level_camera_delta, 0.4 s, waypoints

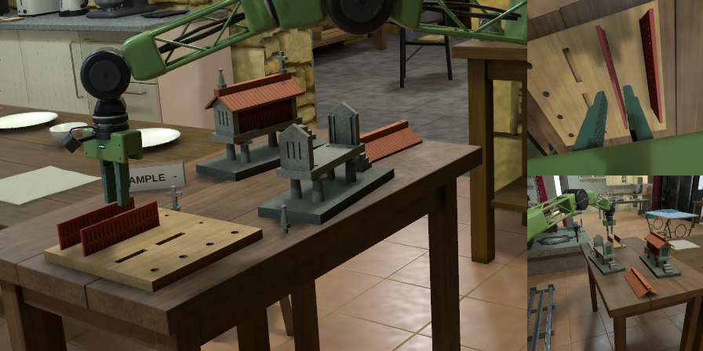R -308 478 1531, -4 100 -5, -76 0 65, 25. Base. Camera 548, -2 28 96, 100 8 0

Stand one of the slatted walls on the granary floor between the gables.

R500543499499500501500 B500500500
